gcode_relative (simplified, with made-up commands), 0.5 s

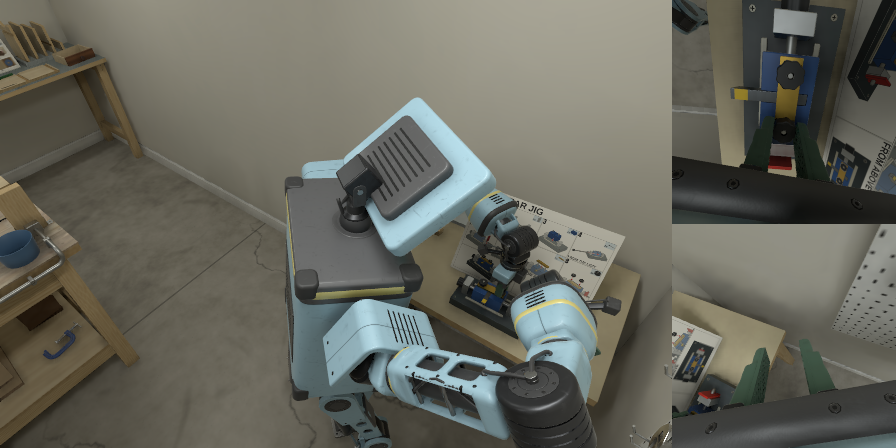R 459 -259 324, 63 -14 -77, -23 -97 -1, 34. L 461 49 106, 0 0 -100, 82 58 0, 23. Base. Camera -102 -642 1125, 8 72 -69, 99 -15 -5

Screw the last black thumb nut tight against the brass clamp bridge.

T2 G91 G1 X0.0 Y0.0 Z0.0 A0.1 B-0.2 C40.2 S32.7
